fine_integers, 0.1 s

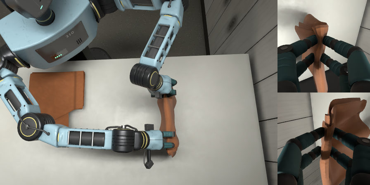R 651 112 295, 42 61 -67, -39 -55 -74, 4, tips 19 -3 129, 19 17 129, -19 12 128, -19 -9 127. L 500 218 296, 25 35 -90, 52 74 43, 3, tips 18 4 129, 19 -15 130, -19 -20 129, -19 -2 128. Base. Camera 601 9 1188, -18 12 -98, 59 81 0
65113,11205,29516,-22194,7062,-2970,360,1914,-272,12929,1857,1708,12915,-1857,1172,12775,-1857,-912,12727,49997,21826,29593,8841,28010,6368,268,1770,385,12852,1857,-1503,13000,-1857,-2047,12926,-1857,-161,12827,0,0,0

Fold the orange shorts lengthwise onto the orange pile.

65302,11457,29621,-22084,6837,-2954,0,1843,1767,11643,1857,-1452,11203,-1857,-1420,11248,-1857,1507,11211,49957,21906,29611,8625,28086,6455,0,1863,-1452,11649,1857,1798,10948,-1857,894,11526,-1857,-2997,10513,-10,-21,-2
